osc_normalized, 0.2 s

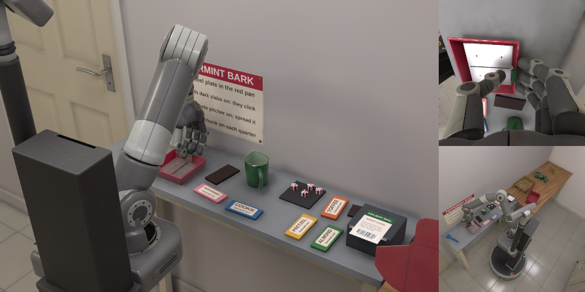R 544 178 56, -2 0 -100, 100 -4 -2, 28, tips 0 -25 176, 30 20 177, 0 26 178, -30 20 177. Camera -762 -854 1049, 71 49 -51, 55 -84 -5

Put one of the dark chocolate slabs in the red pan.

[0.000, 0.000, 0.000, 0.000, 0.000, 0.000, 0.64, 0.000, 0.000, 0.000, 0.000, 0.006, 0.001, 0.000, 0.000, 0.000, 0.000, 0.006, -0.002]
